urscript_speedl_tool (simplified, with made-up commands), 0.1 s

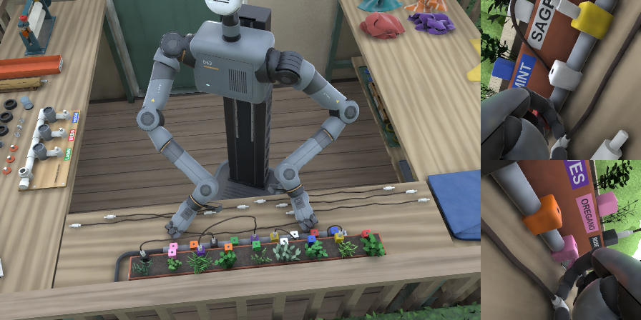R -294 1407 739, -58 81 5, -37 -20 -91, 0, tips 17 34 107, 25 58 108, 6 44 73, -13 40 65. L 225 1408 763, 49 87 -6, -9 12 99, 0, tips 17 -35 107, 25 -58 108, 6 -44 73, -13 -41 65. Base. Camera 1412, -2 80 61, 100 3 0

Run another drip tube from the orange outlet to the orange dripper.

right: speedl(in_tool([-0.004, 0.002, -0.008, 0.00, 0.00, 0.00]), a=5)
right: rq_move(255)
right: set_thumb([0.000, 0.000, 0.000])
right: set_index([-0.005, -0.011, -0.004])
right: set_middle([0.000, 0.001, -0.018])
right: set_ring([0.000, 0.000, -0.017])
left: speedl(in_tool([-0.005, -0.002, -0.007, 0.00, 0.00, 0.00]), a=5)
left: rq_move(255)
left: set_thumb([-0.002, 0.013, 0.012])
left: set_index([0.005, -0.009, 0.012])
left: set_middle([0.000, 0.000, -0.011])
left: set_ring([0.000, 0.000, -0.013])
set_base([0.000, 0.000, 0.00])
